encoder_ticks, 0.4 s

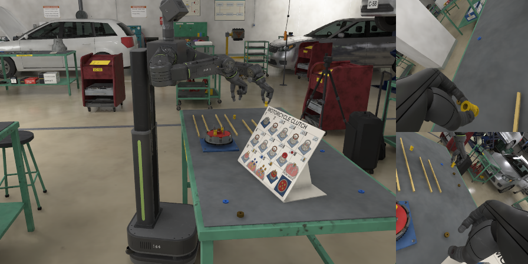R joints 51 80 -47 115 99 -62 -20, 455 -296 1137, 0 0 -100, 64 77 0, 15, tips 13 20 104, 13 58 105, 5 36 62, -8 34 55, -18 33 50. L joints 67 38 -74 88 56 -57 26, 615 136 1026, -1 2 -100, -90 43 1, 6, tips 13 -25 104, 13 -50 106, 5 -38 52, -9 -36 47, -18 -35 43. Torso joints 851. Base. Camera 525 -1947 1504, -15 94 -31, 99 15 0
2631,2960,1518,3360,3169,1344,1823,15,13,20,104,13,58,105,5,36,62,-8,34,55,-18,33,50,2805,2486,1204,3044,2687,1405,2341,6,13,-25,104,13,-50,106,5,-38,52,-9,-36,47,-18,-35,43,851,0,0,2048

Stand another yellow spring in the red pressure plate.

2630,2961,1518,3361,3170,1346,1822,15,13,20,104,13,58,105,5,36,62,-8,34,55,-18,33,50,2878,2200,1116,3004,3045,1392,1769,0,14,-37,101,15,-38,101,5,-38,52,-9,-36,46,-18,-35,43,851,0,0,2048
